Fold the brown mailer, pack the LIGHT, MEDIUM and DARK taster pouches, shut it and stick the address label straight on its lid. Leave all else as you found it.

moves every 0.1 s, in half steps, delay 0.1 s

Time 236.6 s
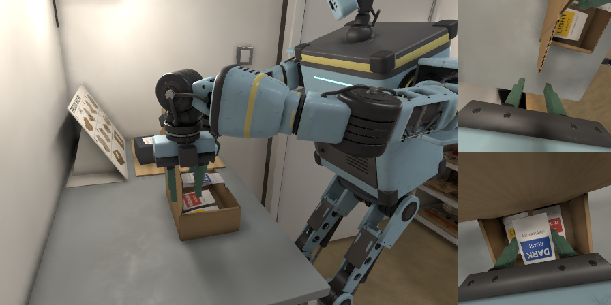C523 R481602435480598493468500595064e495554517 L481582382503600501595497532040e554534366

R494532500
R490564498
R490578498
R489572497
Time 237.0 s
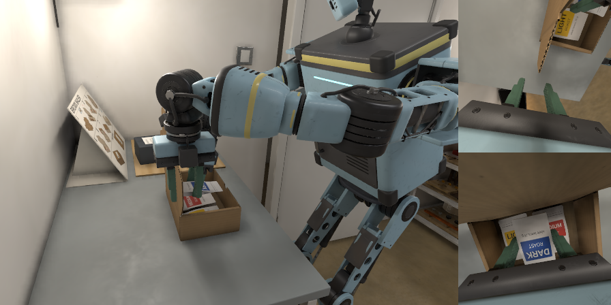C523 R480611435481598493468500595064e496557516 L481582382503600501595497532040e554534366

R490556498500502500500
R490536498500502500528
R496518498
hold
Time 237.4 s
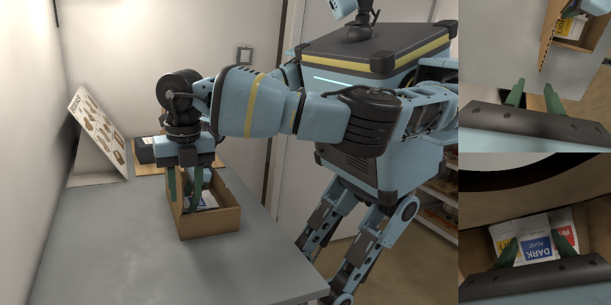C523 R478621435481598494469500595074e498563515 L481582382503600501595497532040e554534366

R500500500
Re497492500
hold
hold
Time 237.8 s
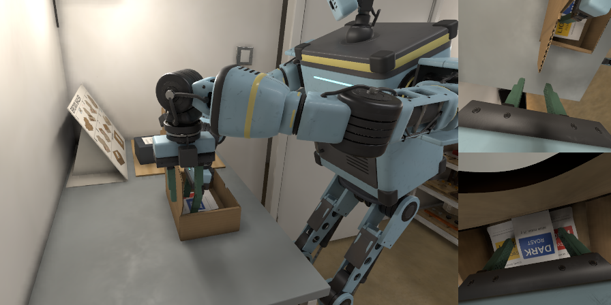C523 R478622435481598494469500595092e498563515 L481582382503600501595497532040e554533366

hold
hold
R503476500
R504450502500498500500
R505424509501486499500
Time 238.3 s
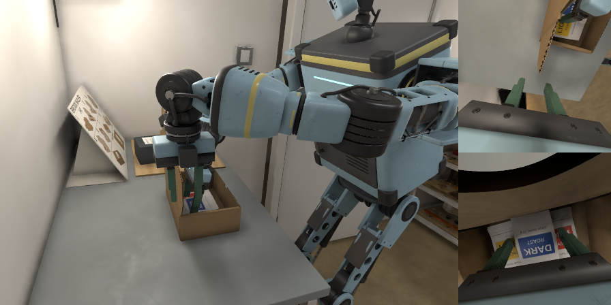C523 R478620435481598494469500595092e497562515 L481582382503600501595497532040e554534366

R506414519504470499460
R500418541506456495460
R493434566507448493460
R487454587507444493472e488464584
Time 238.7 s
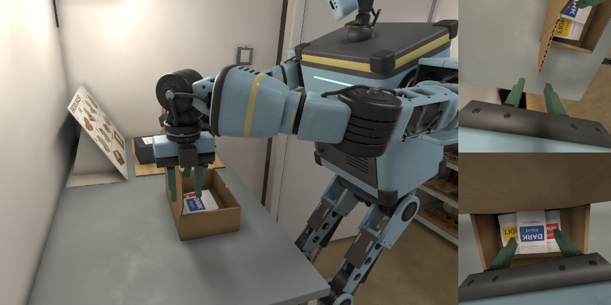C523 R479603439483598492451498587068e494554521 L481582382503600501595497532040e554533366

R486470597507442493500e494470592
R483476600507440493500e503476592
R481476598507442493500e509478587
R483476597507442493500e513478580
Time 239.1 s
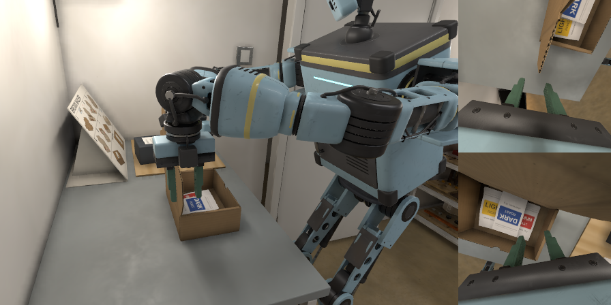C523 R475595459490599492418497558040e493547540 L481582382503600501595497532040e554534366

R481478595507442493500e515480573
R464472585507442493500e513476553
R444470570507442493500
R423468532507442493500
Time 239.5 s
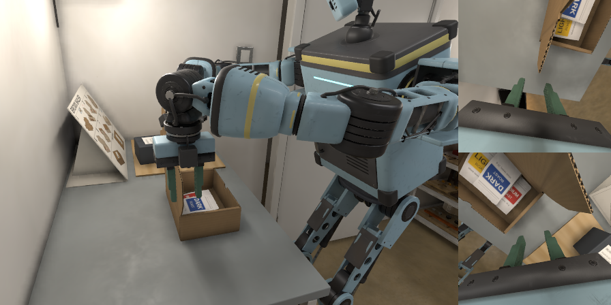C523 R470590479497600494402498518040e496543556 L481582382503600501595497532040e554534366

R415476499509442495500
R424478482507452496500
R441484483506464497500
R469492490503480500500
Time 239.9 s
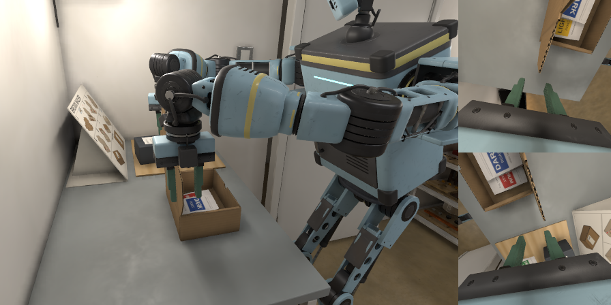C523 R453584482503600499403502477040e493538547 L481582382503600501595497532040e554533366

R490498495
hold
hold
R505500476 L492500521
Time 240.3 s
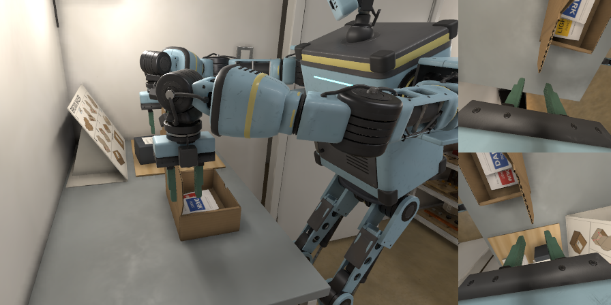C523 R449583481503600501405503469040e492537543 L481582382503600501595497532040e554533366

R509500454 L485500543
R511500444500498500500 L482500554499502501500
R509500448 L484498547
R507500466 L490498531
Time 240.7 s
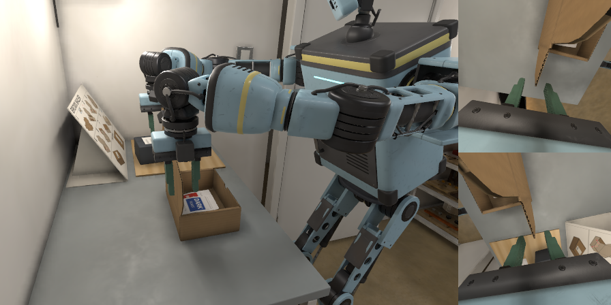C523 R451583473503600501405503469040e491538537 L478582390502600501595498532040e551534370

R503500489499500501500e499492496
hold
R500498500500500500460 L500500500501500501460
R500500500
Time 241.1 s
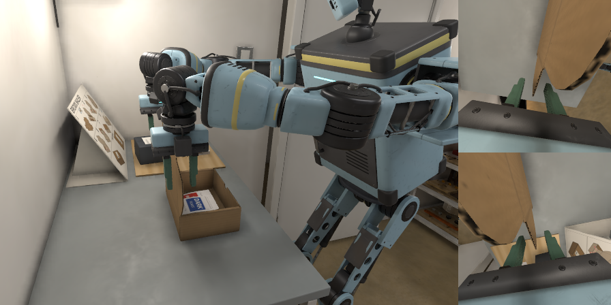C523 R452583469502600501405502468040e491537534 L477582394502600500595498532040e550533373

hold
hold
hold
hold
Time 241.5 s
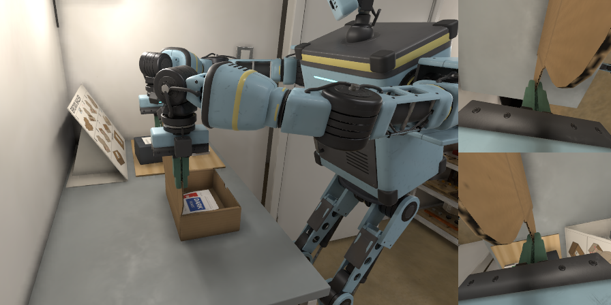C523 R452583469502600501405502468002e491537534 L477582393502600501595498532002e550534373

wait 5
R501500501500500500500
hold
hold
hold
R503500500500512500500 L504500502500488500500
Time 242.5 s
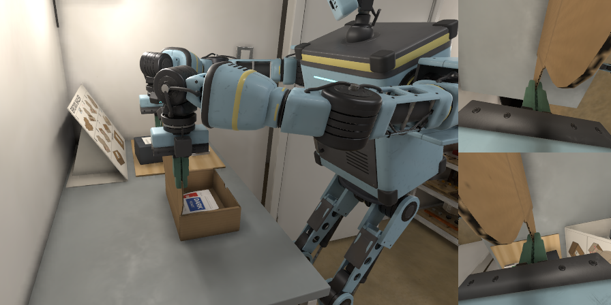C523 R452583469502600501405502468002e491537534 L477582394502600501595498532002e550534373

R510500502500526500500 L508500503499474499500
R518500502501538501500 L515500508499460499500
R523500501501548501500 L521500511499450501500
R527500500501554501500 L522500515499446501500e511500479
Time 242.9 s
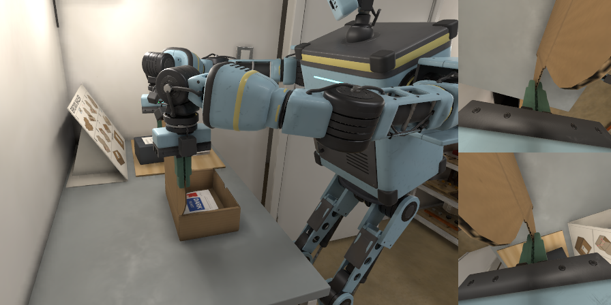C523 R454583469502600501401502485002e491537536 L479582394502600501588498548002e551534371

R528500498501556501500 L522500518499444501500e509498483
R527502494501556501500 L519500521499444501500e508502488
R526502493501556501500 L516500523500444500500e507504493
R526502490501556501500 L514500525500444500500e503504497
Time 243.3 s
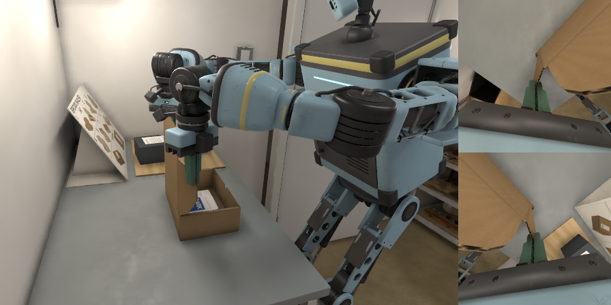C523 R459582469500600500403500525002e491539539 L483582398500600500561500579002e553535367

R526502487500556503500 L513500526500446503500e499502499
R525502486500556503500 L509502527500446503500
R524502481500556503500 L507500529500446503500
R522504480500554503500e500500492 L506502530500444503500
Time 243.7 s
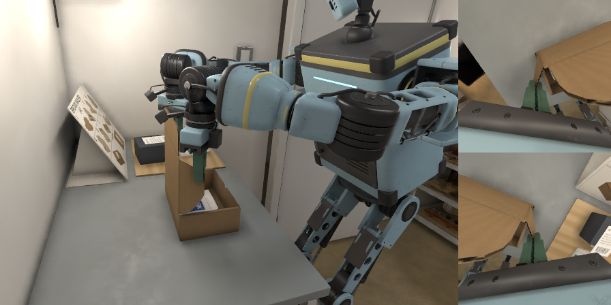C523 R465583467498600499423499563002e492540540 L486582403498600499524501597002e554536366

R522504480497554506500 L506502530500446506500
R522506480495552507500 L506504530501448510500
R524508481495548510500 L506506530501452513500
R523510484494538514500 L507508526499462514500
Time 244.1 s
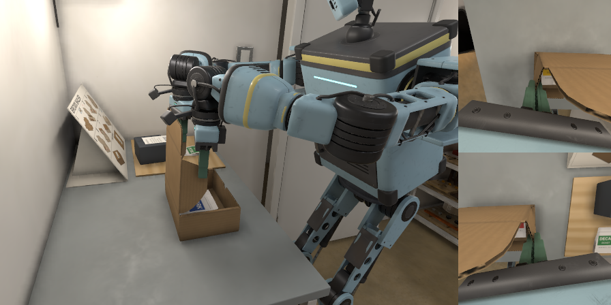C523 R469583464494600498455500589002e492541539 L488583408494600498482501598002e554537366

R523514490494526517500 L512510522498474518500
R524518497493512522500 L518514516495488524500e517506477
R525524504493502528500 L523518514490498528500e521506473
R528530507493496534500 L526524514489504532500e523514471
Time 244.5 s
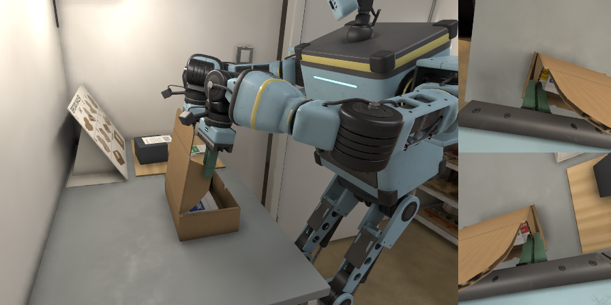C523 R474585462481598493476502597002e492544542 L490585412481598493461499592002e556539363

R529534508491496538500 L528528513487506536500e522518474
R528538510493496539500 L526532511486506538500
R525540510494494538500 L524532511486506535500
R520538507496494534500 L519530509486506532500
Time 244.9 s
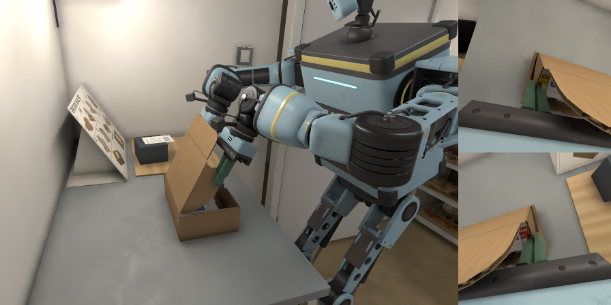C523 R479591464455588484474504596002e495549550 L496591414455588484462497593002e562543357

R515534505497496530500e507522505 L515526508489508526500
R511528503499496523500 L510520508491506519500
R507522502501498516500 L507512507492506512500
L503506506495504507500
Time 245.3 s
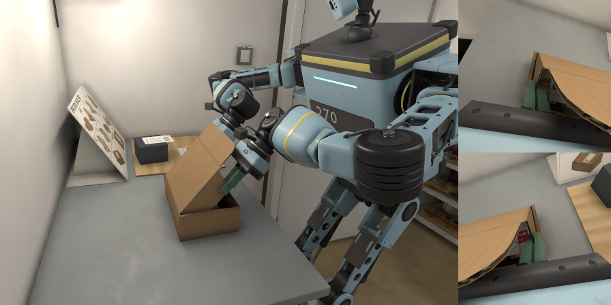C523 R483597466437575478470503595002e497554553 L500597415438575478465498594002e564548356

R501508499
hold
hold
R501506499504500499516
hold
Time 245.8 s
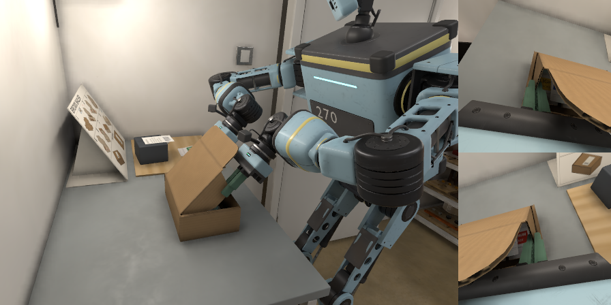C523 R483598466435573477470503595002e497555553 L500598415435573478465498594002e564550356

R500506500
R500502500
R521510508503500492500
R554524521507500478500
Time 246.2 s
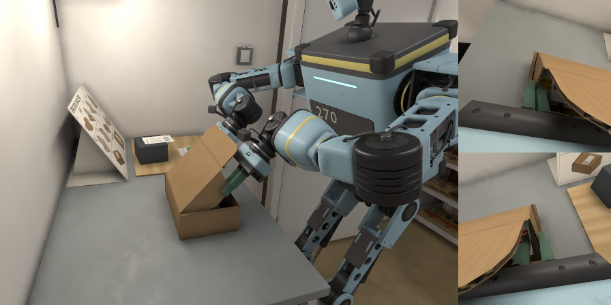C523 R483599466435573478470501595018e497555552 L500598415436573478467499594002e564549356

R557524527508498476500
R527512521506496489500
R502504520506486503500 L500500500
R492502524506470516500e512480549
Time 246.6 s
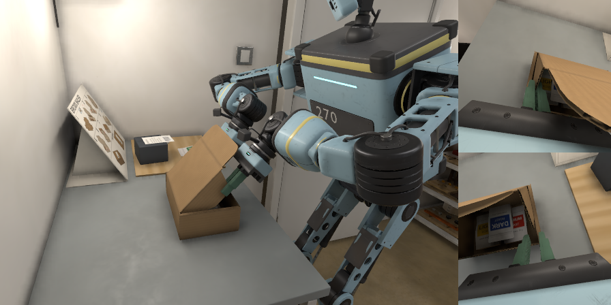C523 R492603470445582481468501595018e498556554 L500598415435573478467499594002e564549356

R489498526507458523500
R490498528510452523500
R489500526510452523500
R485498525509452524500
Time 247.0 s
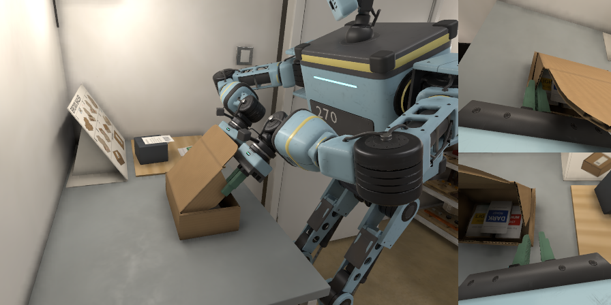C523 R490603475441575469444489582018e502552567 L500598415435573478467499594002e564549356

R479498516509452524500
R476494506510454523500
R473494497509454522540e521472535
R475492490507452523540e517474528
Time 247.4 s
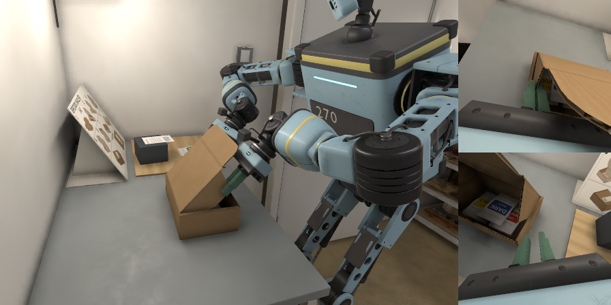C523 R486602479441566453422471556018e509548580 L500598415435573478467499594002e564549356

R477492486509452524540e513480520
R478492482509452524540e508482512
R478492482509454524533
R480494481510454523500
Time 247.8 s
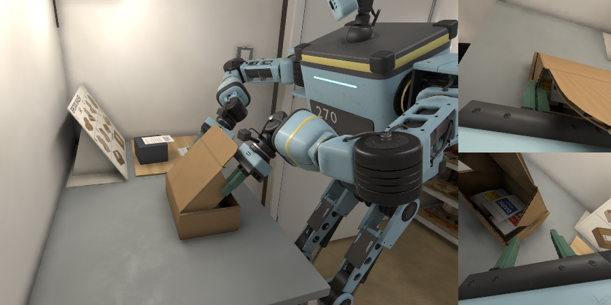C523 R481600476450560437415453524070e512543584 L500598415436573478467499594002e564549356

R480494481510452523500
R480492481510452523500
R481492482508458520500
R485494484505466517500
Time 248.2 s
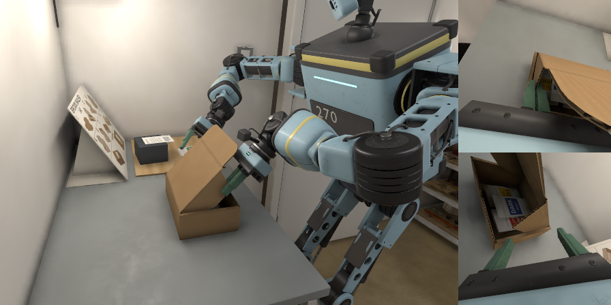C523 R477599472463557426422438491088e511538583 L500598415436573478467499594002e564549356

R489496491504478513500
hold
hold
R501502501501500499500
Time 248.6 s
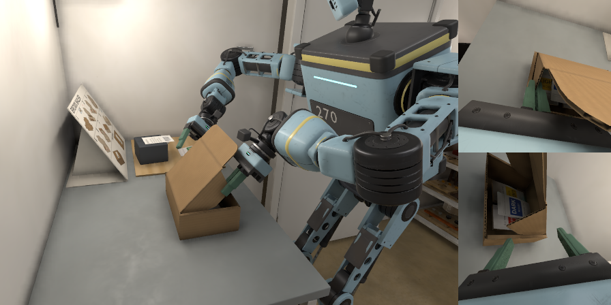C523 R475598470471555422432431476088e508533580 L500598415436573478467499594002e564549356

hold
R500500500500500500500
R506500492
R515500478
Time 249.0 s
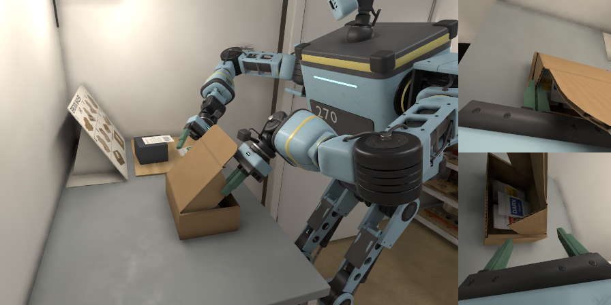C523 R475598470471556422431431476088e508532580 L500598415436573478467499594002e564549356

R521500467
R523498466e484510477
R517498474
R509500486
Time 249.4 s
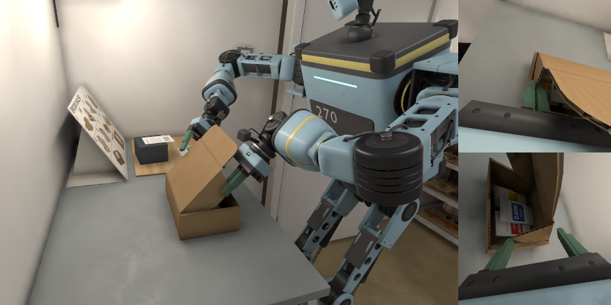C523 R479598464471556422431431476088e506535577 L500598415436573478467499594002e564549356

hold
R500500500
R500500500500500500470
hold
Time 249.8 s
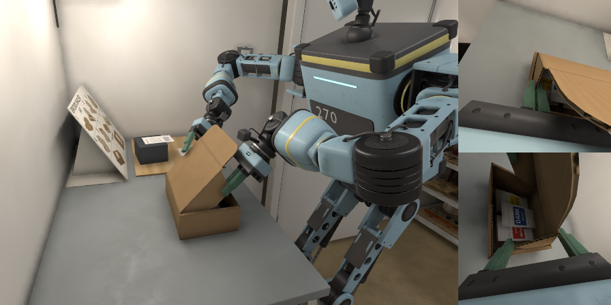C523 R480598463471556422431431476088e505535576 L500598415436573478467499594002e564549356

hold
hold
hold
hold
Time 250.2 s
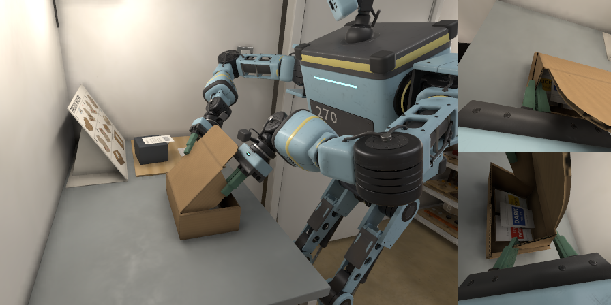C523 R480597462471556422431431476065e505535576 L500598415435573478467499594002e564549356

hold
R501504499501500499490
hold
hold
R501504501
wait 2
L500500500500500500516
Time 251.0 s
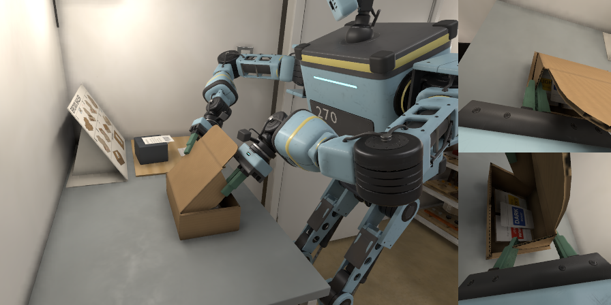C523 R480597462471556422431431477065e505535576 L500598415436573478467499594002e564549356

hold
hold
hold
L521508505502500493500
